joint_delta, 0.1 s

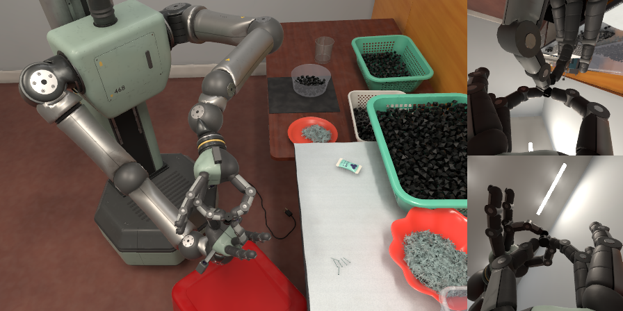R joints 38 -11 11 52 -35 70 153, 724 -150 182, 31 -8 95, 94 15 -30, 14, tips 0 -18 145, 23 78 145, 0 14 147, -23 78 145. L joints 100 13 -90 87 -32 -36 31, 735 -160 211, 82 -50 -30, 49 86 -9, 10, tips 0 18 129, 23 -91 138, 0 -10 131, -23 -91 138. Torso joints 448. Camera 1073 -409 813, -54 44 -72, 68 73 -6

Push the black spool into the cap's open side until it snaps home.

R500500500500500500500486t500506498i500501499m500489496r500501499 L494504495510508492497490t500498499i500500500m500503499r500500500
